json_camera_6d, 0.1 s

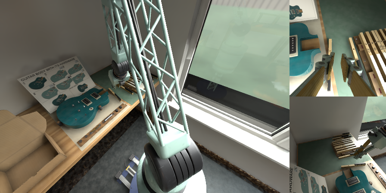R -235 -87 946, -31 26 91, 84 -37 39, 22. Base. Camera 1577, 0 -70 -72
{"arm": {"position": [-0.235, -0.087, 0.946], "rotation": [-0.443, -0.891, 0.100, 0.839, -0.373, 0.395], "gripper": 0.022}, "base": [0.000, 0.000, 0.000]}

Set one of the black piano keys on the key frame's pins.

{"arm": {"position": [-0.252, -0.060, 0.948], "rotation": [-0.536, -0.843, 0.057, 0.767, -0.457, 0.450], "gripper": 0.022}, "base": [0.000, 0.000, 0.000]}
